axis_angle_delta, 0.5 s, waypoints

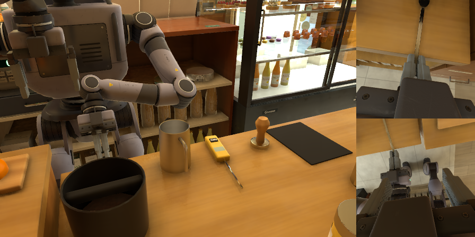R 432 -53 1026, 0 0 -100, 0 -100 0, 94. L 432 29 817, 71 -1 -71, -1 -100 0, 7. Camera 1041 24 1221, -84 30 -46, 35 94 -3

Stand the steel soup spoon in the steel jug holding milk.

left position: 0.4 8.4 16.3; rotation: 0.13 0.88 -0.46 29.5; gripper: 0.0
